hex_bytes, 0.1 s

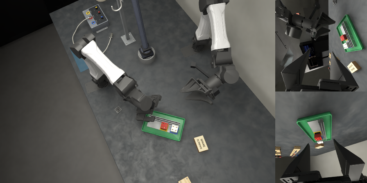R -53 1018 339, 54 82 -19, 31 1 95, 75. L 111 908 388, -81 27 -52, 39 91 -14, 65. Camera 1117, -10 91 41, 99 11 0

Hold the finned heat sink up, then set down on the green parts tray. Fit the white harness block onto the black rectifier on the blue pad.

80E80F7967F181D803000800800800800800800239
